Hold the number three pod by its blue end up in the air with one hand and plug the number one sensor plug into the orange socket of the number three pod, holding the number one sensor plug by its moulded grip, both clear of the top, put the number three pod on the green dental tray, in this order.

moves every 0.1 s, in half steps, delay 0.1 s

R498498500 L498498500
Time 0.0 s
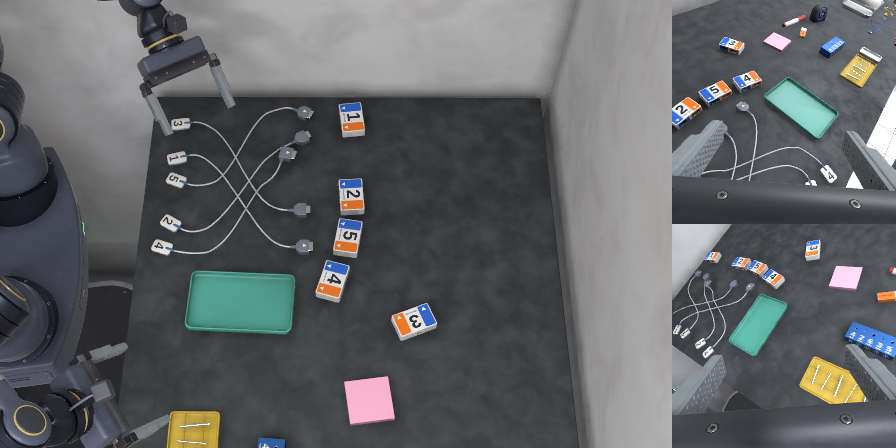C560 R426846380551566555553525419110e344785402 L437857503541556428417490445110e343789547

R512498497498500496500
R536496494495498488495
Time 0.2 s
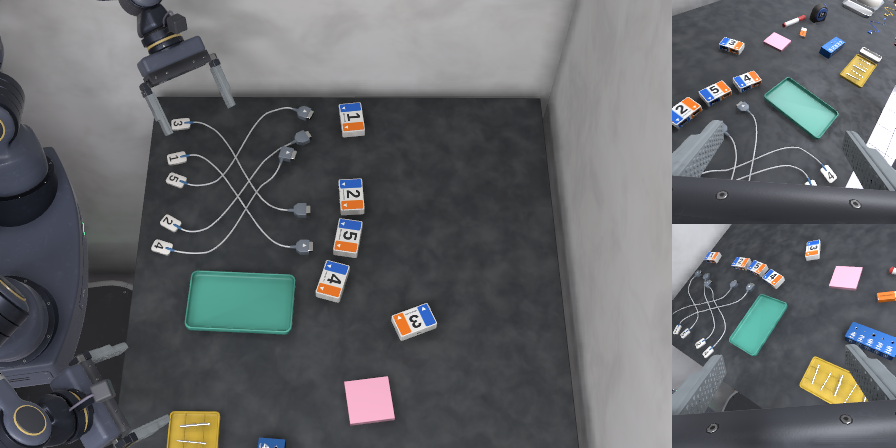C560 R426846380551566555553526419110e344785402 L437857503541556428417490445110e343789547

R566492493491498480500
R590488489489498473496
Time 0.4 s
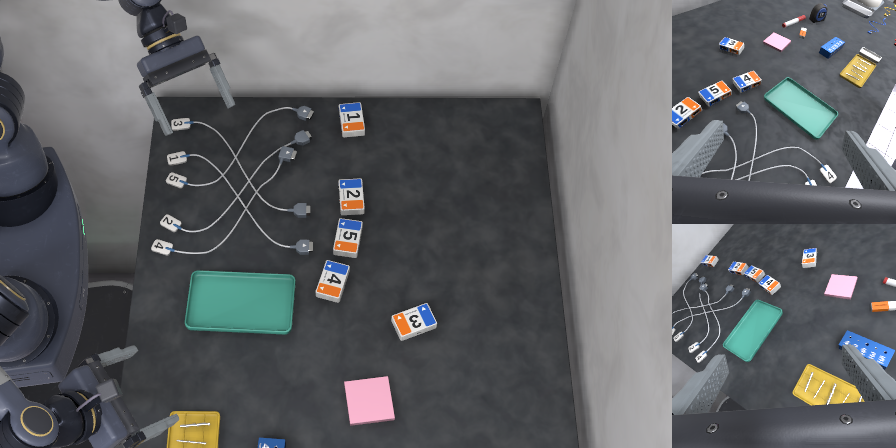C560 R432846379554564554555521419105e345786400 L437856503541556428417490445110e343789547

R602484491486498469500
R606482493486498469497
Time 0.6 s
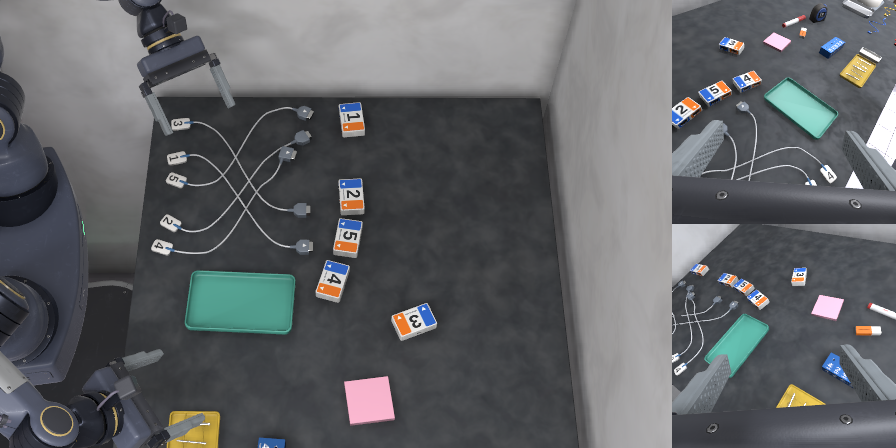C560 R439845378559562552557514419101e349786397 L437856503541556428417490445110e343789547

R608480497488500467500
R608480497488502467496
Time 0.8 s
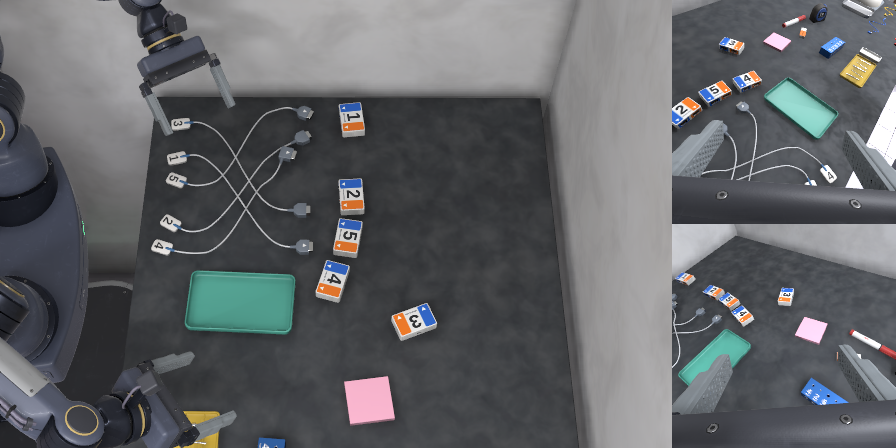C560 R454843377567556549559500420098e353787393 L437857503541556428417490445110e343789547

R608478501488504469500
R608476503490506468496
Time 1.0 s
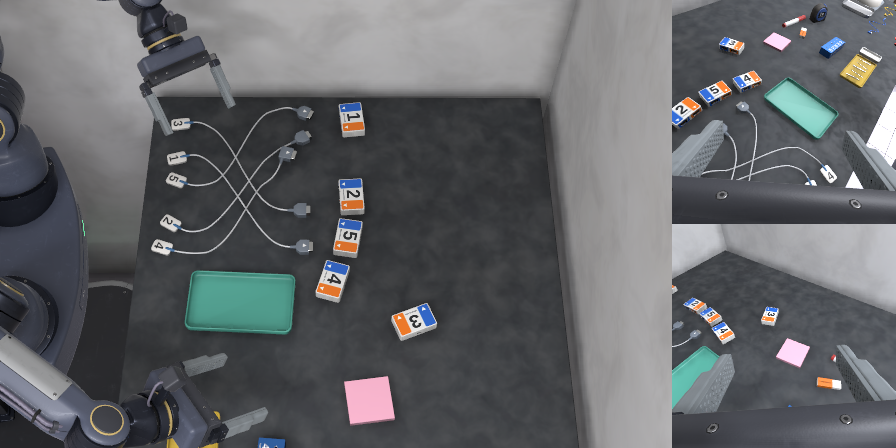C560 R462841377572551547559493419094e358788390 L437857503541556428417490445110e343789547

R608476505492508468500
R606478507492510470495
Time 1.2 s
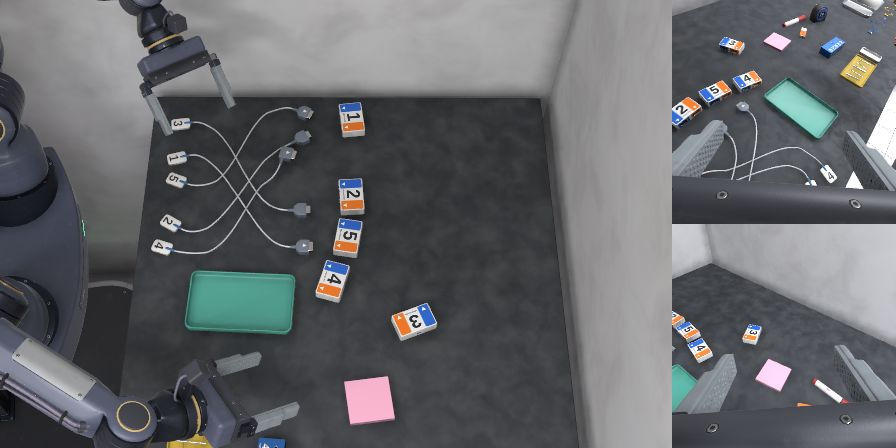C560 R477839377579543544555481419090e363790387 L437857503541556428417490445110e343789547

R609480510493514472500
R609480512495516474495
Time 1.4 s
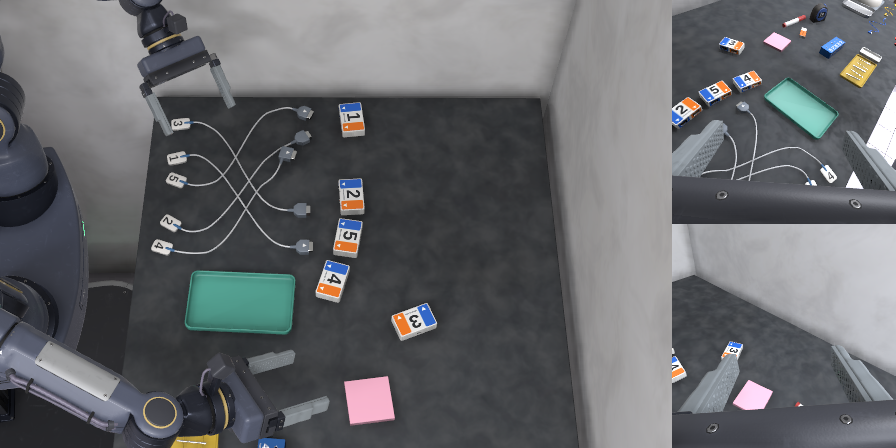C560 R486837378583538541552476418085e369791384 L437857503541556428417490445110e343789547

R607486513495518476500
R605492513497520478494
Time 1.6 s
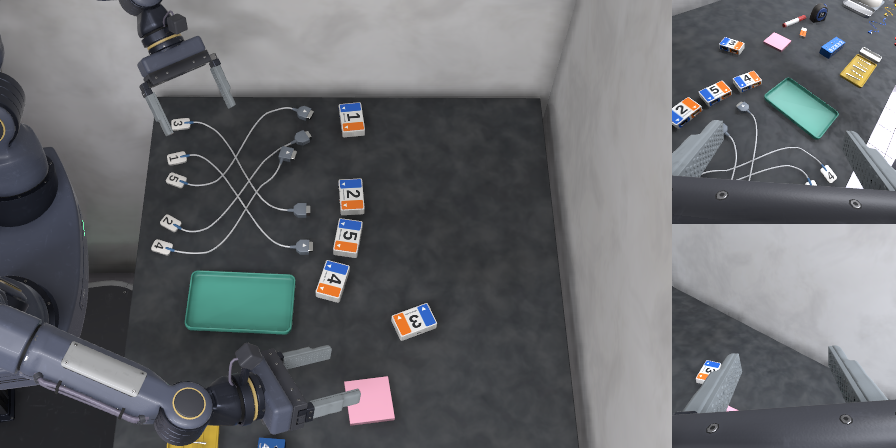C560 R498835379588531536545469416080e375794382 L437857503541556428417490445110e343789547

R607504517499522484500
R603514519499524490494
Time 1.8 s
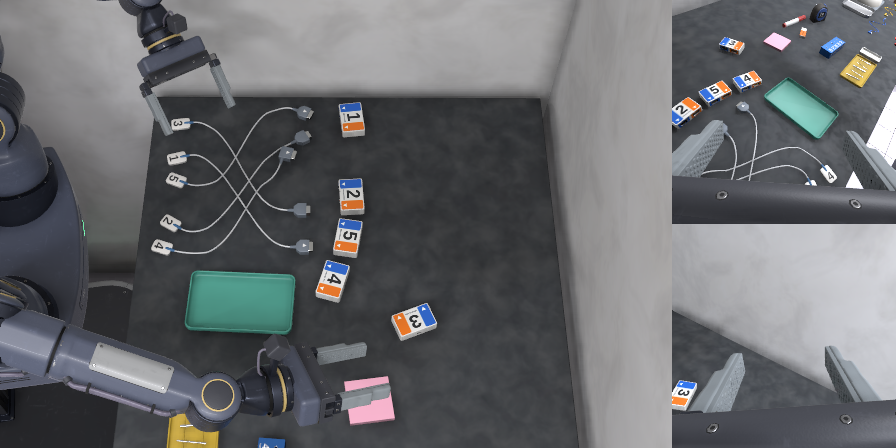C560 R509835380593524529536465414074e382797381 L437857503541556428417490445110e343789547

R593530523502526498500
R586544530502526504495e574550494
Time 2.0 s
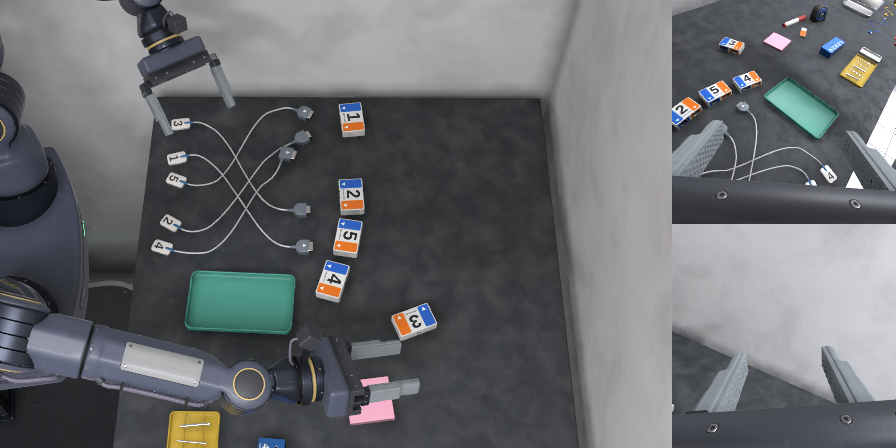C560 R523837383596521519526464410068e390801380 L437857503541556428417490445110e343789547

R574562536503524512500e574556494
R560574537505522520497e568558497
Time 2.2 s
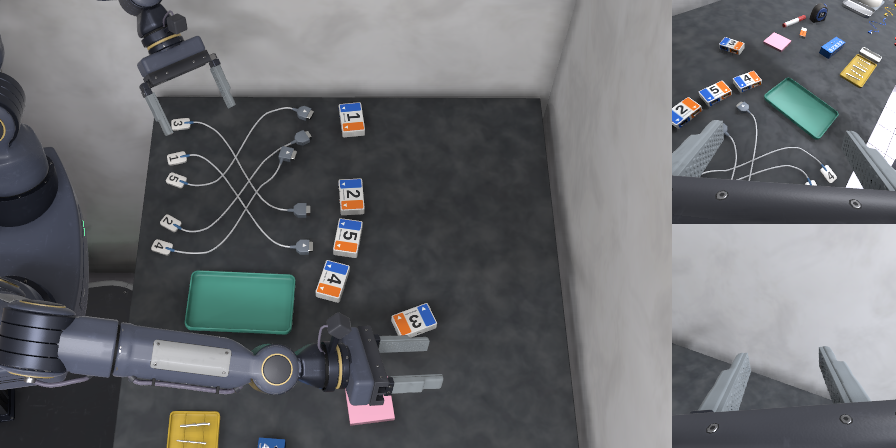C560 R530841385597522513520465408063e398806380 L437857503541556428417490445110e343789547

R544582544505518524500e564556505
R533592552506512530500e561554513
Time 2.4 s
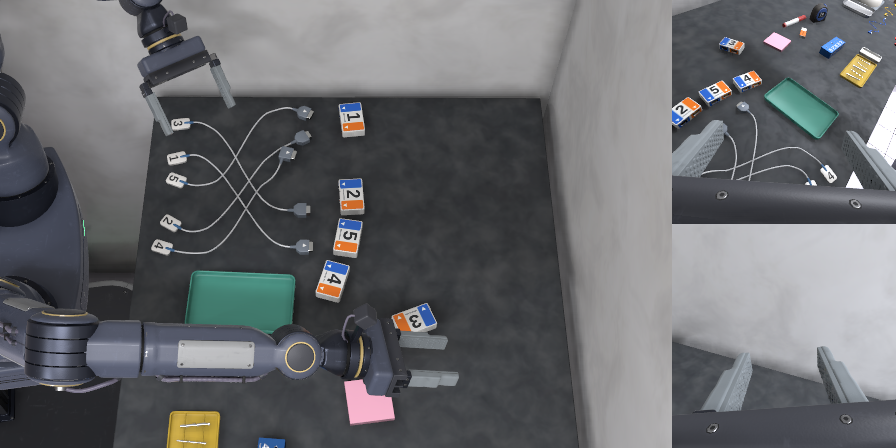C560 R538851391595531504514469406060e405812379 L437857503541556428417490445110e343789547

R521590557506508532500e555548517
R507590562506506534500e549546520
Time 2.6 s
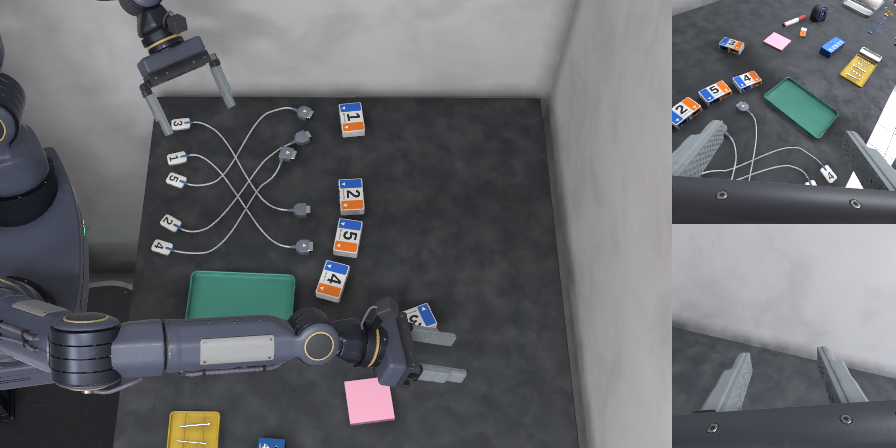C560 R541861396591541501514472405060e411818380 L437857503541556428417490445110e343789547

R497590562506502534500e543544520
R489592569506498534500
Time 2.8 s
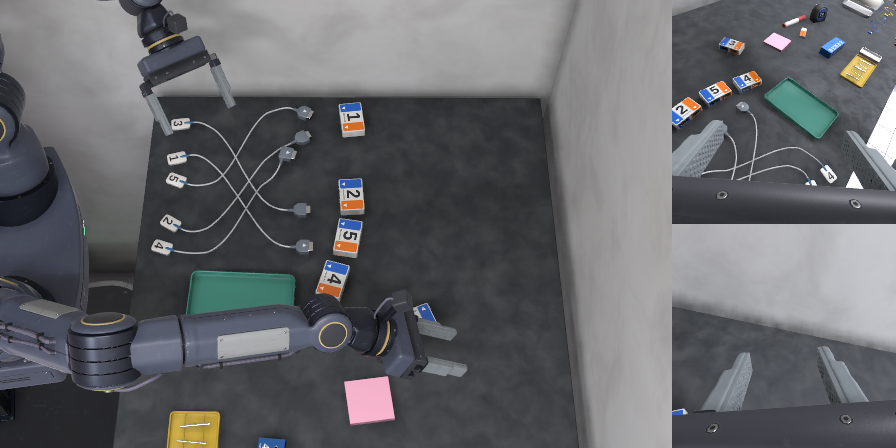C560 R542871403585552501516476404060e416822382 L437857503541556428417490445110e343788547

R481584569506496534500
R476580573506492534500 L498500500
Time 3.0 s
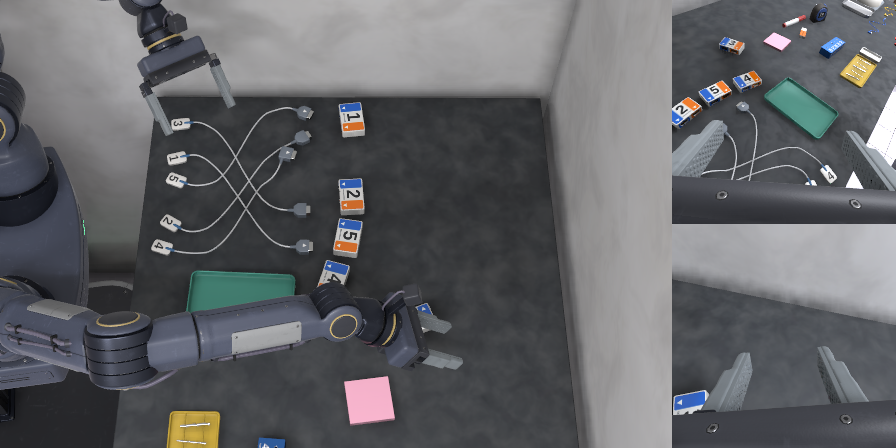C560 R541881410578563503519481404060e421827385 L437857503541556428417490445110e343788547

R470576574508490534500
R466574574508488534500
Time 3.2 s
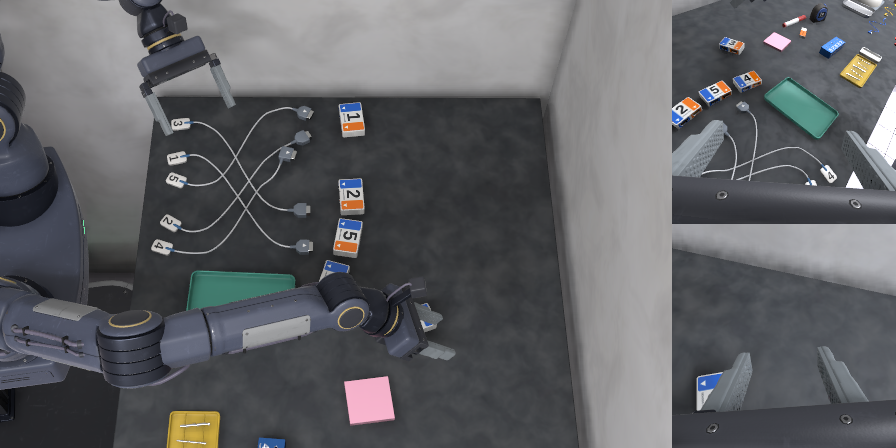C560 R539888416572570506523484404060e424831387 L437857503541556428417490445110e343788547

R463564568508488532500
R465552558505488528500
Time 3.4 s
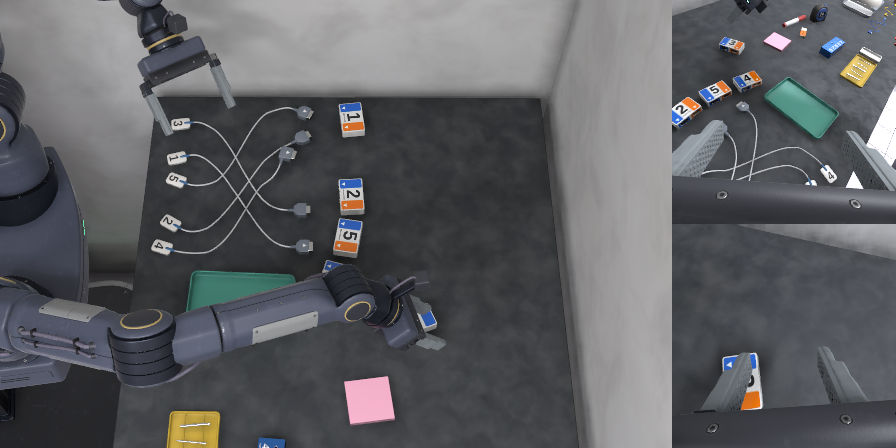C560 R535898426560579512530492405060e427835389 L437857503541556428417490445110e343788547

R470538546505490520500
R478524533505492514500
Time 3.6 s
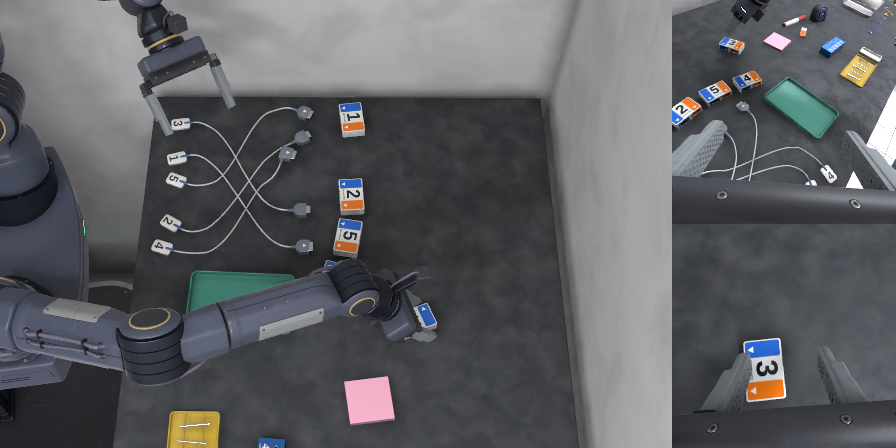C560 R532902430553583515534496406060e430839391 L437857503541556428417490445110e343788547

R485512517502496508500
R492504506
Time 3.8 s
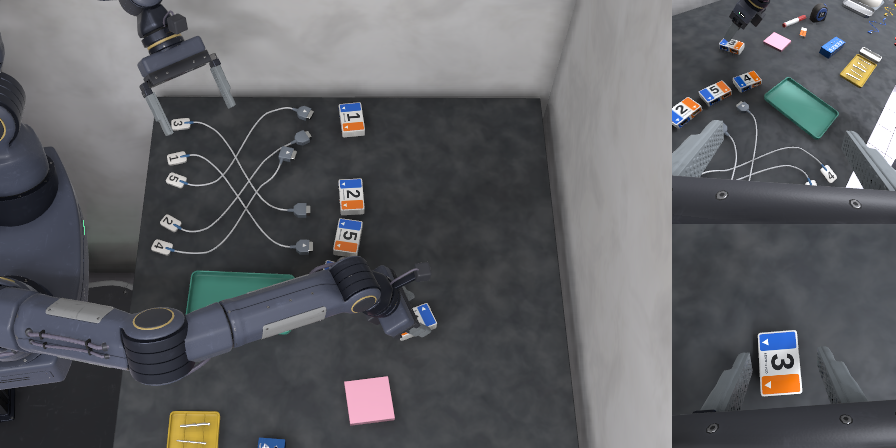C560 R530905434548586518537499407060e431841392 L437857503541556428417490445110e343788547

hold
hold
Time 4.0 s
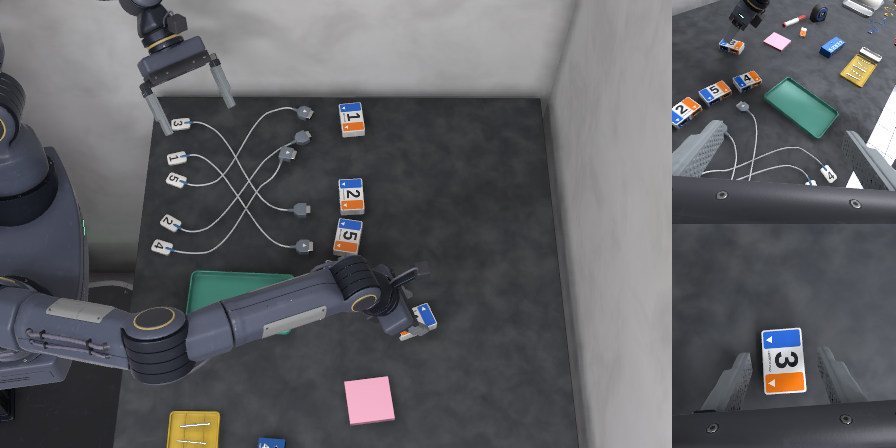C560 R529906435547586519537500407060e431841392 L437857503541556428417490445110e343788547

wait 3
R498496500
hold
hold
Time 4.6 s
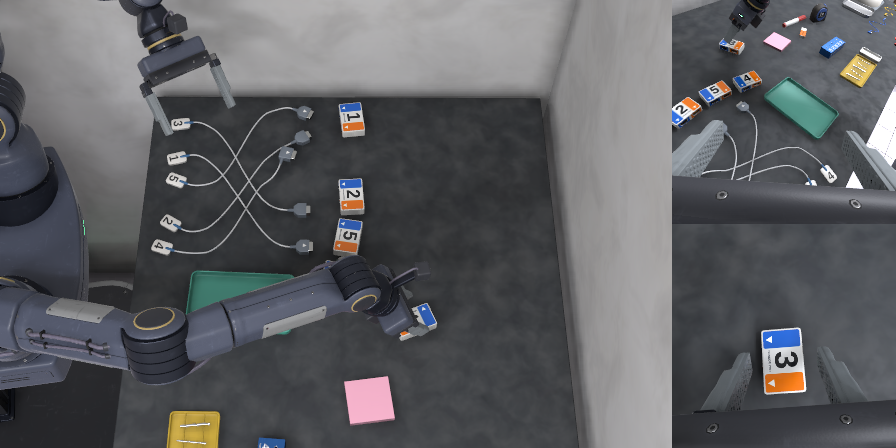C560 R529905435547586519537500407060e431841392 L437857503541556428417490445110e343788547

hold
R504514506
R512530509
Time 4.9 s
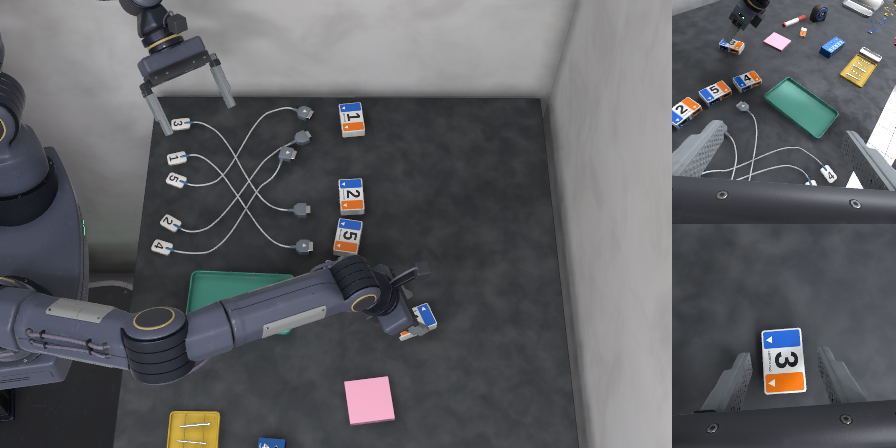C560 R529905435547586519537500407060e431841392 L437857503541556428417490445110e343788547

R517536511
R518534509500500500493
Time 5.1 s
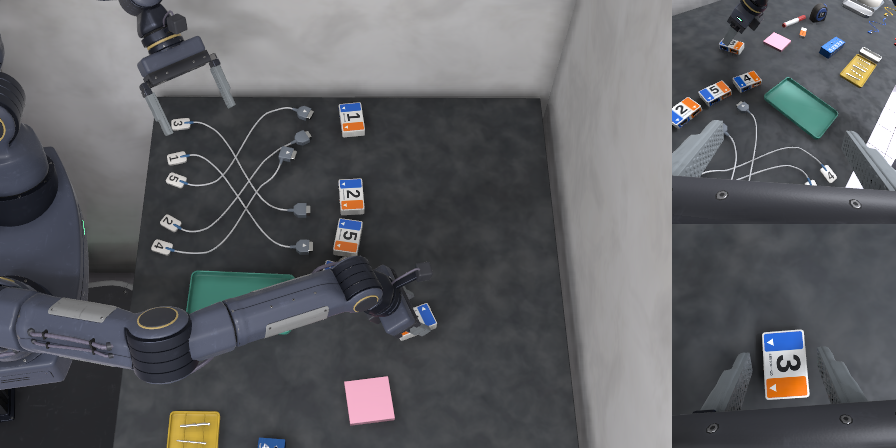C560 R530909436547587519537500407060e432844394 L437857503541556428417490445110e343788547

R514528507
R510522505
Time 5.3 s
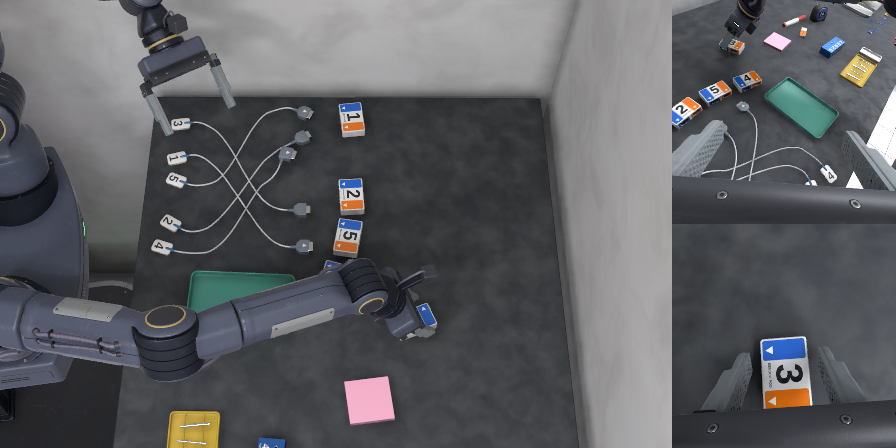C560 R532912437546587519537500407060e434847396 L437857503541556428417490445110e343788547

R504510504
hold
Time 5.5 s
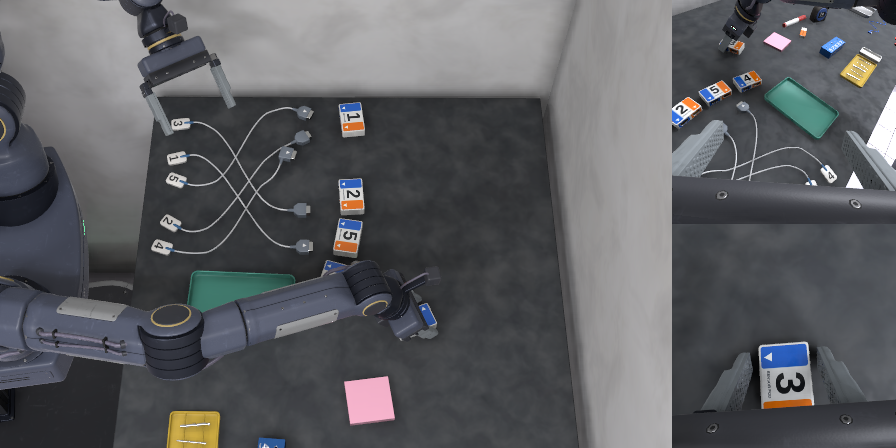C560 R534915437546587519537500407054e435850398 L437857503541556428417490445110e343788547

R498498500
R498498500500500500460
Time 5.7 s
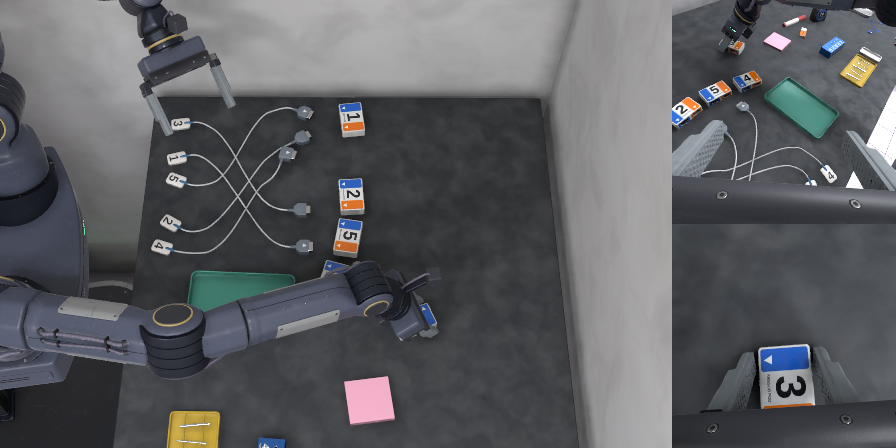C560 R534916438546587519537500407053e435850398 L437857503541556428417490445110e343788547

R498498500500500500460
R498498500500500500490
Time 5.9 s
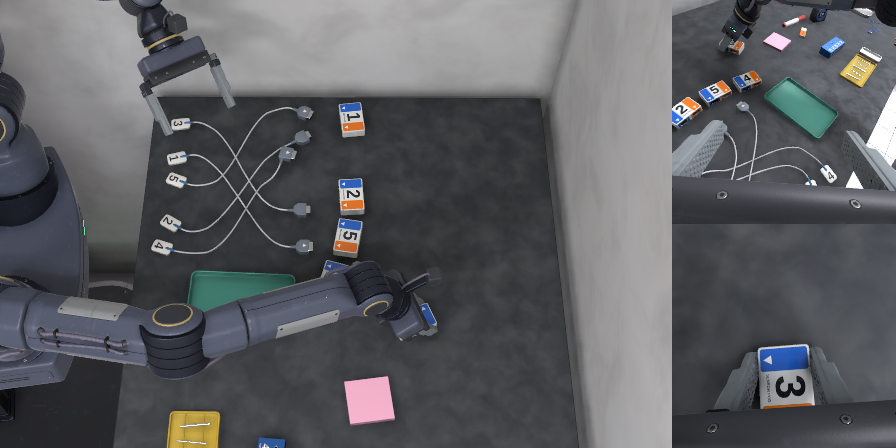C560 R534916438546587519537500407045e435850398 L437857503541556428417490445110e343788547

R498498500500500500490
R498498500500500500490
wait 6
L496498500
hold
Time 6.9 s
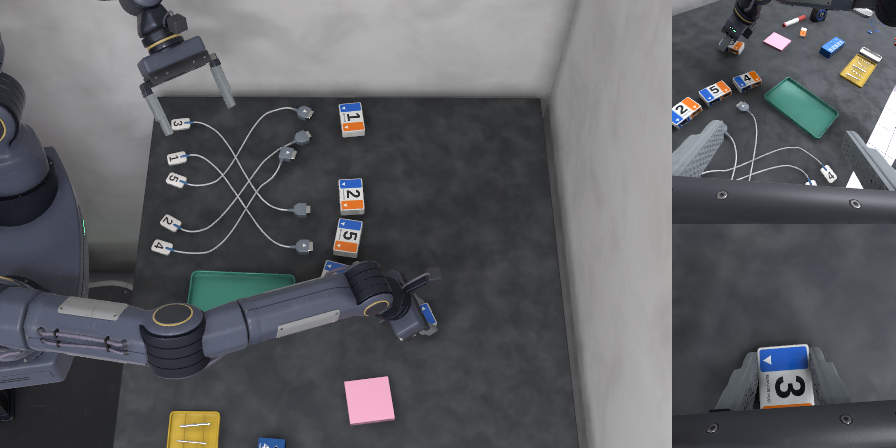C560 R534916438546587518537500407044e435850398 L437857503541556428417490445110e343788547

L496498500
hold
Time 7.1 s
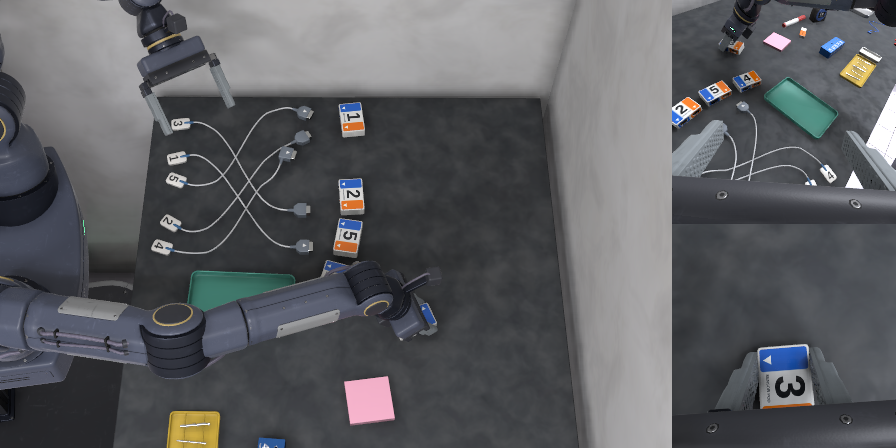C560 R534916438546587518537500407044e435850398 L437857503541556428417490445110e342788547

hold
R498480500 L518506491498494500494
R496462498 L541514480498486502482
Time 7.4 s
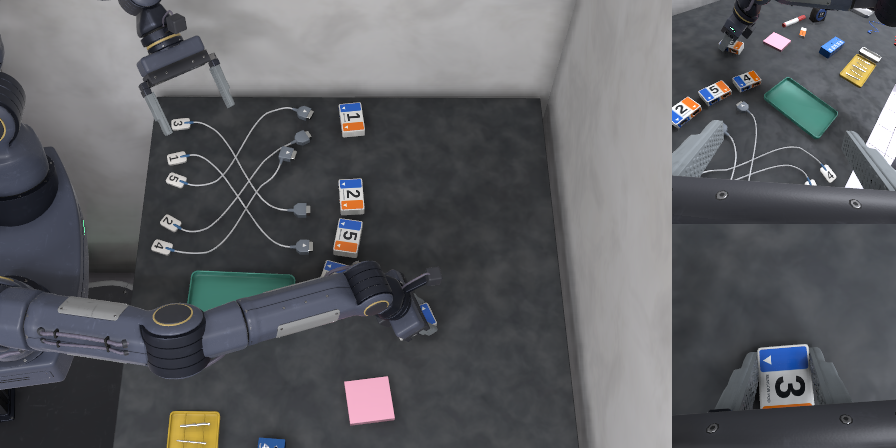C560 R534916438546587518537500407044e435850398 L437857503541556428417490445110e342788547

R488448495500502500500 L562524467496478504500
R473448489500506500500 L576532458496472506469
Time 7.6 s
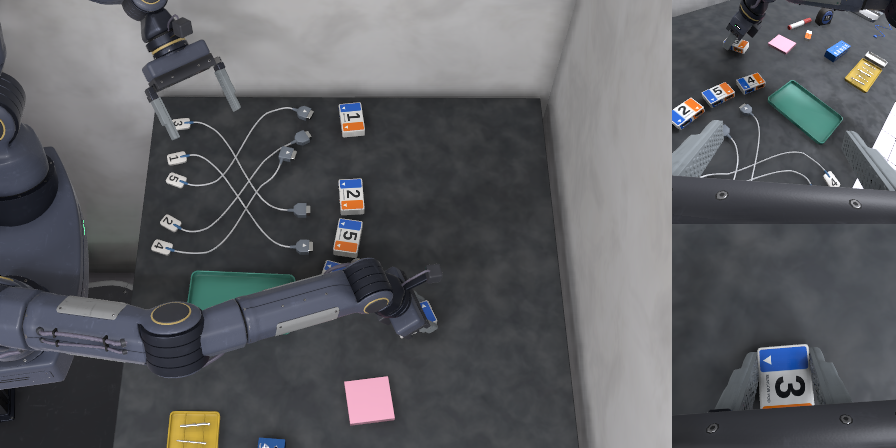C560 R534912438546587518537500407044e435849398 L441858501544556430420489441110e346789547

R455456478500508500500 L582542452496468508500
R438476471500510500500 L576550452498466508475
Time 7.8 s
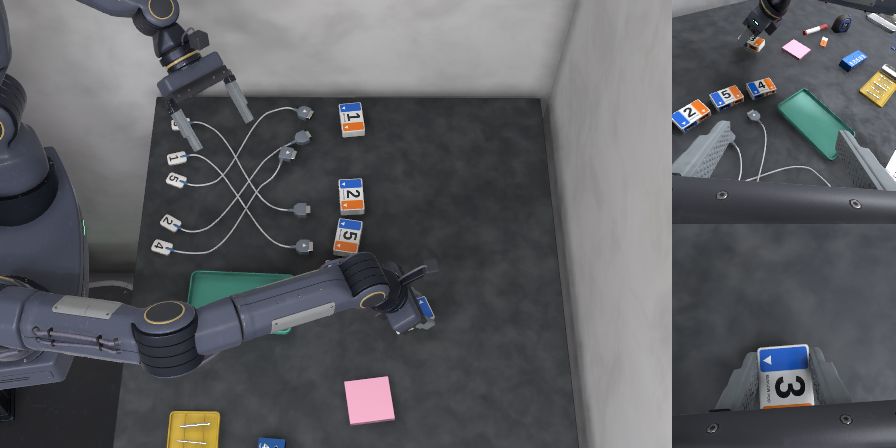C560 R532907437547587517535500406044e433844396 L449862497549556433426486434090e353789547

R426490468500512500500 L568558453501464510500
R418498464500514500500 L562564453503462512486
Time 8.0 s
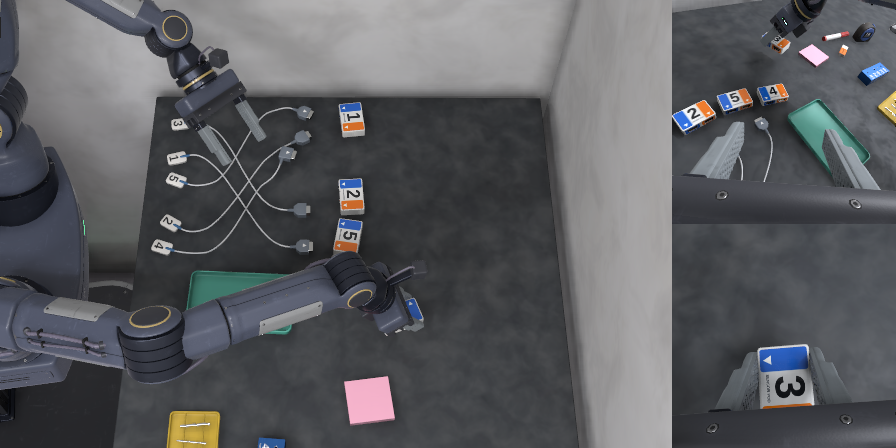C560 R526904434548586516532500405044e429837391 L458867492554558439435483426066e362791545

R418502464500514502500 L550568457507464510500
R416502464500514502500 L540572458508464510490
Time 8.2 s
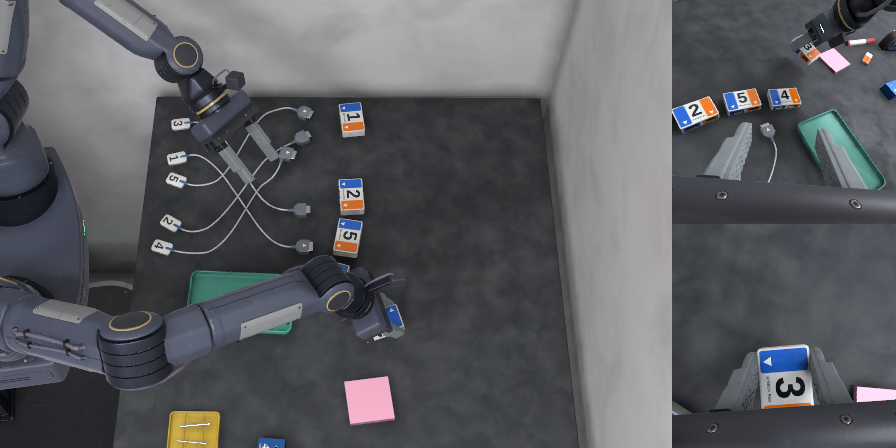C560 R517904430549586513527500404044e423830386 L464874487559561447446481418052e370792541

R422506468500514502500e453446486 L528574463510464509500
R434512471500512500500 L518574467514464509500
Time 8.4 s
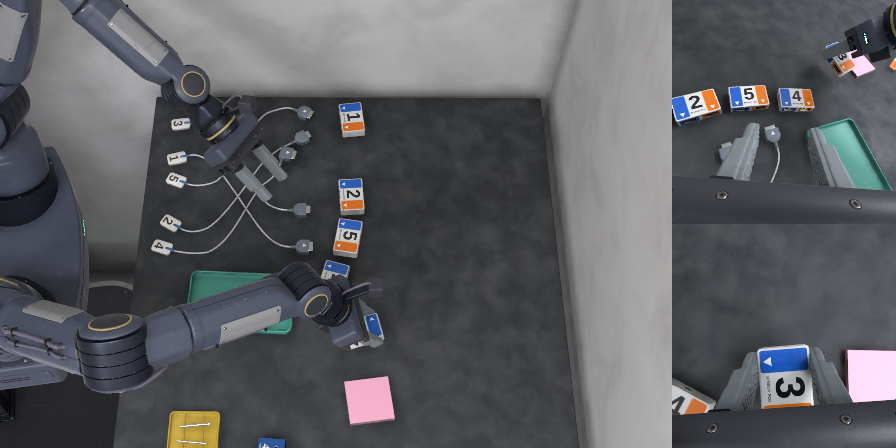C560 R508904426549586511522500402044e417824382 L469882482563565457458482411042e378794535

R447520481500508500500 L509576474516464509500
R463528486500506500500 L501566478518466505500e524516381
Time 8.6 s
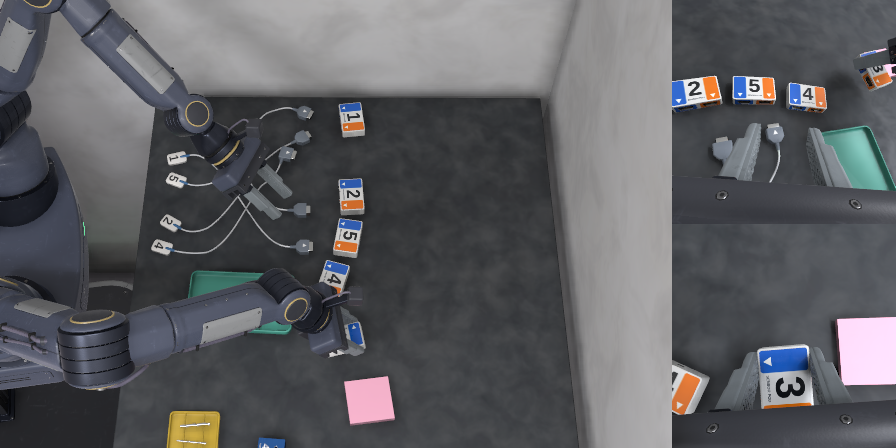C560 R501906423550586509517500401044e413818382 L471890478565569468471485406042e384795524

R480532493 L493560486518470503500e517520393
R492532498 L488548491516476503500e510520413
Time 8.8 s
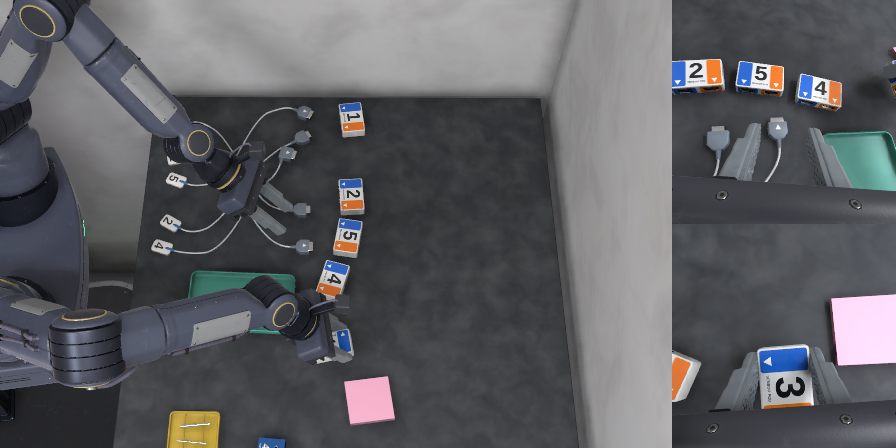C560 R497909421550586508515500401044e411817381 L472898476566572481483490402042e386797512

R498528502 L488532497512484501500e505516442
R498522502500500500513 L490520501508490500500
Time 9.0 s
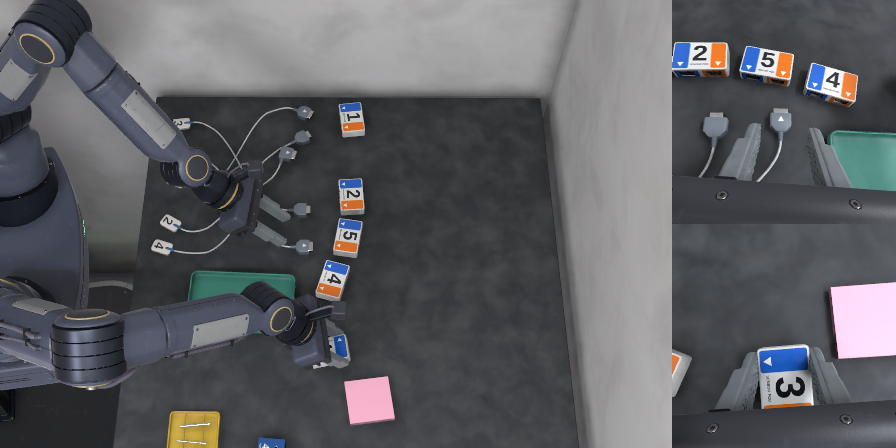C560 R497912421550586507514500401044e412818382 L471902475567574490490495401042e387799503

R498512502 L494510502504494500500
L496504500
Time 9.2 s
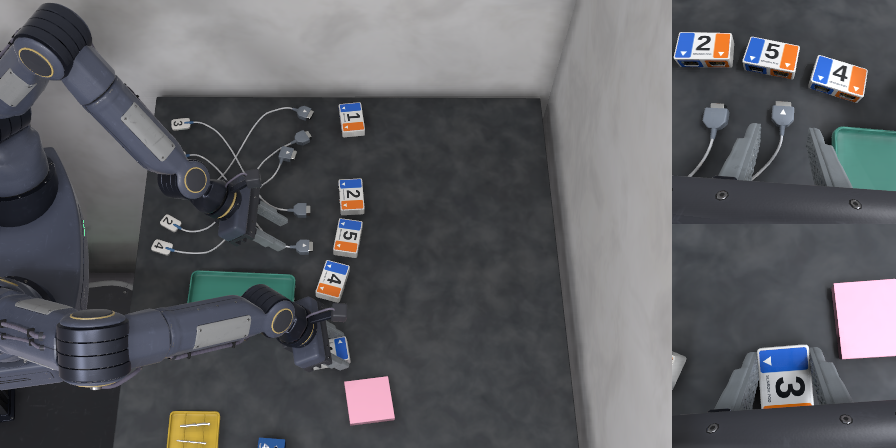C560 R497914421550586507515500401045e413818382 L470906474567574497496499400042e388800499

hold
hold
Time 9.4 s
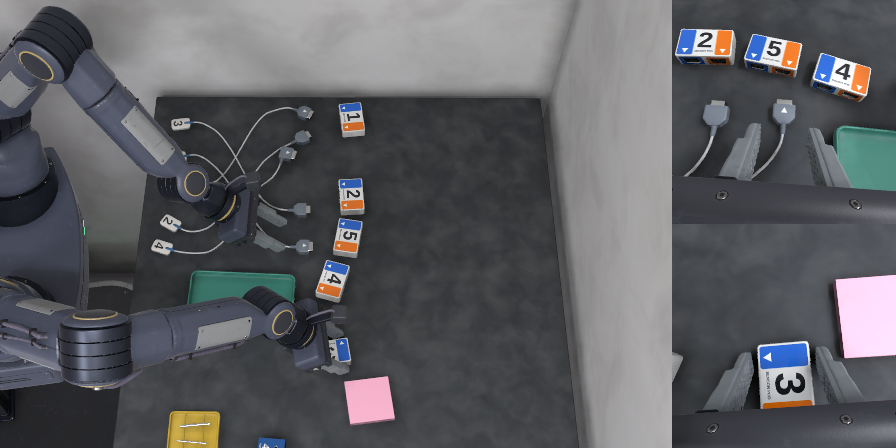C560 R497916421550587508514500401057e414819382 L470906474567574498497500400042e388801498

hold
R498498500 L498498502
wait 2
